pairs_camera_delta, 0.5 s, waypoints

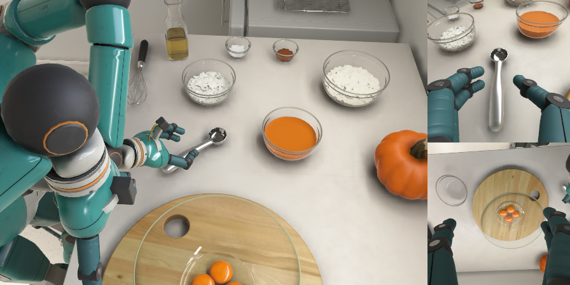R -127 118 515, 0 61 79, 6 -79 61, 126, tips 0 -75 146, 12 74 147, -12 74 147. L -66 4 963, 59 -11 80, 63 68 -37, 43, tips 0 30 145, 12 -29 147, -12 -29 146. Camera 834, 0 -62 -79

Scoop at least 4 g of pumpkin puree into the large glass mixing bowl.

R: position x=+0 y=+0 z=+0 | L: position x=-11 y=+2 z=+4 rotation rx=+6.6 ry=+6.7 rz=-3.5 thumb thumb_x=+0 thumb_y=+0 thumb_z=+0 index index_x=+0 index_y=+1 index_z=+0 middle middle_x=+0 middle_y=+0 middle_z=+0
